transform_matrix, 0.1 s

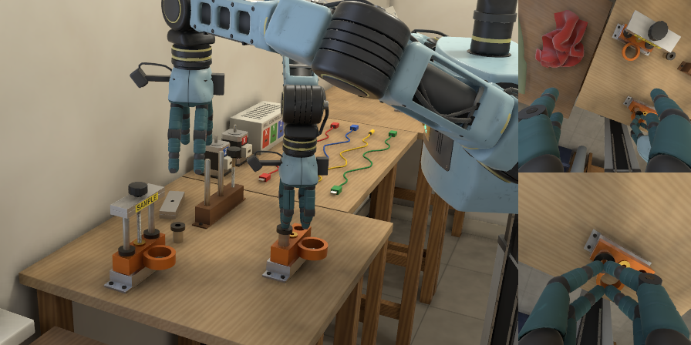R 349 -24 956, 0 -1 -100, 11 -99 1, 0, tips 19 -9 130, 19 6 130, -19 7 130, -19 -8 130. L 524 112 1130, 0 0 -100, 0 -100 0, 112, tips 19 66 131, 19 -66 131, -19 -66 131, -19 66 131. Base. Camera 404 1100 1477, 1 -93 -36, -100 -3 4
right matrix: 0.994 0.110 -0.003 0.349 0.110 -0.994 -0.008 -0.024 -0.004 0.007 -1.000 0.956; gripper: 0.000; thumb: 0.019 -0.009 0.130; index: 0.019 0.006 0.130; middle: -0.019 0.007 0.130; ring: -0.019 -0.008 0.130
left matrix: 1.000 0.000 -0.002 0.524 0.000 -1.000 0.000 0.112 -0.002 0.000 -1.000 1.130; gripper: 0.112; thumb: 0.019 0.066 0.131; index: 0.019 -0.066 0.131; middle: -0.019 -0.066 0.131; ring: -0.019 0.066 0.131
base: 0.000 0.000 0.000

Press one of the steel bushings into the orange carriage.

right matrix: 0.994 0.109 -0.003 0.349 0.109 -0.994 -0.008 -0.023 -0.004 0.008 -1.000 0.942; gripper: 0.006; thumb: 0.019 -0.011 0.131; index: 0.019 0.011 0.131; middle: -0.019 0.011 0.131; ring: -0.019 -0.011 0.132
left matrix: 1.000 0.000 -0.001 0.523 0.000 -1.000 0.000 0.111 -0.001 0.000 -1.000 1.130
